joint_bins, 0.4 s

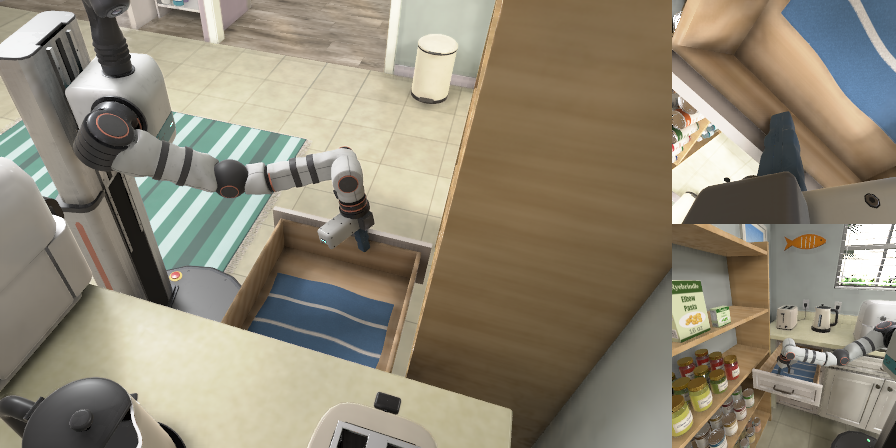R joints 54 -13 49 -13 -91 51, 608 -135 827, 23 -6 -97, -67 -73 -12, 0. Torso joints 697. Camera 581 -949 1699, -4 71 -70, 100 8 3

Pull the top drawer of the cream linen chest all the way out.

123 141 141 142 116 95 0 128
